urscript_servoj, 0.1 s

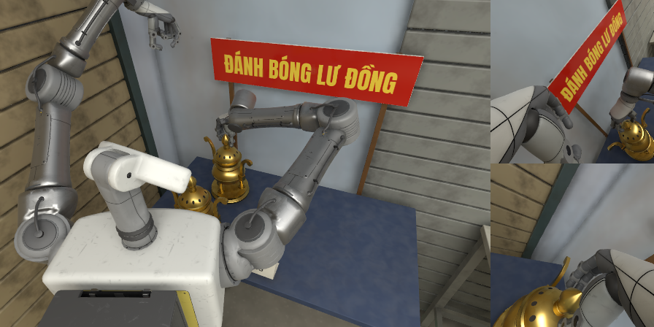R joints 100 62 -93 112 79 -44 43, 682 -112 278, 1 1 -100, 81 59 1, 46, tips 13 20 134, 26 82 136, 7 82 136, -11 43 71. L joints 118 40 -53 55 103 -93 1, 688 58 646, 0 0 -100, -62 79 0, 15, tips 16 -28 122, 18 -73 123, 7 -47 80, -11 -43 71. Torso joints 700. Base. Camera -305 -232 944, 78 4 -62, 2 -100 -3
servoj([1.7438, 1.0835, -1.6270, 1.9486, 1.3803, -0.7674, 0.7558]) # right
rq_move(142) # right
set_thumb([0.013, 0.020, 0.134]) # right
set_index([0.026, 0.082, 0.136]) # right
set_middle([0.007, 0.082, 0.136]) # right
set_ring([-0.011, 0.043, 0.071]) # right
servoj([2.0555, 0.6916, -0.9285, 0.9631, 1.8064, -1.6303, 0.0116]) # left
rq_move(218) # left
set_thumb([0.016, -0.028, 0.122]) # left
set_index([0.018, -0.073, 0.123]) # left
set_middle([0.007, -0.047, 0.080]) # left
set_ring([-0.011, -0.043, 0.071]) # left
set_torso([0.700])
set_base([0.000, 0.000, 0.0000])

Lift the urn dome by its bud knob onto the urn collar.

servoj([1.7467, 1.0840, -1.6252, 1.9463, 1.3870, -0.7696, 0.7509]) # right
set_thumb([0.014, 0.020, 0.134]) # right
set_index([0.026, 0.081, 0.136]) # right
set_middle([0.007, 0.081, 0.135]) # right
set_thumb([0.016, -0.029, 0.122]) # left
set_index([0.017, -0.072, 0.123]) # left
